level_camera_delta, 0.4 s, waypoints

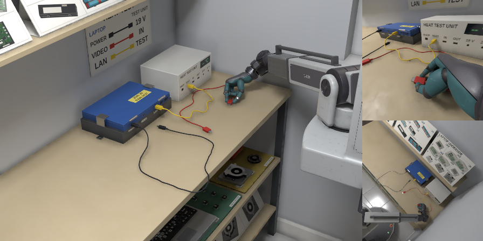R 188 1061 1965, -24 77 -59, -93 0 37, 3, tips 16 32 121, 16 63 122, 6 36 86, -8 31 77, -18 32 69. Base. Camera 1074, -1 51 86, 100 2 0

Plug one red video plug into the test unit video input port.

R499493500500500500497t502524489i504475492m501497493r500498494l502498493
